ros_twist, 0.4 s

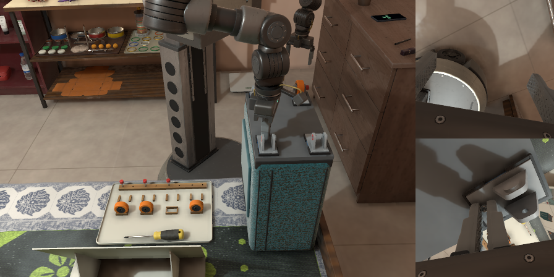R 523 -346 905, 1 0 -100, 40 -92 1, 7. L 130 525 673, 0 -1 -100, 100 4 0, 110. Base. Camera 966 -1043 1521, -54 58 -61, 75 67 -4

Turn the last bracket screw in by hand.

right_twist: {linear: {x: 0.001, y: 0.002, z: 0.000}, angular: {x: 0.03, y: 0.00, z: -1.95}}
right_gripper: {position: 0.000}
left_twist: {linear: {x: 0.000, y: 0.000, z: 0.000}, angular: {x: 0.00, y: 0.00, z: 0.00}}
left_gripper: {position: 0.110}
cmd_vel: {linear: {x: 0.000, y: 0.000}, angular: {z: 0.000}}
